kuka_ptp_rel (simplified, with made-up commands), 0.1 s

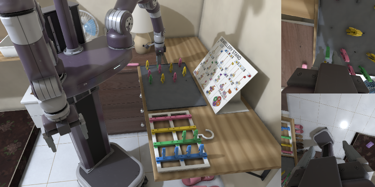R joints 21 24 0 148 1 7 -2, 280 -269 272, 1 0 -100, -34 -94 0, 94. L joints 101 47 58 49 0 26 -54, -19 595 65, 0 0 -100, 72 -69 0, 30. Torso joints 886. Base. Camera 743 -407 802, -53 56 -63, 74 67 -3

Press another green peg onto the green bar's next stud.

R: PTP_REL {A1 -0.03, A2 -0.01, A3 -0.01, A4 0.01, A5 -0.04, A6 0.01, A7 0.07}
L: PTP_REL {A1 0.01, A2 0.22, A3 -0.06, A4 -0.12, A5 -0.01, A6 -0.04, A7 0.00}
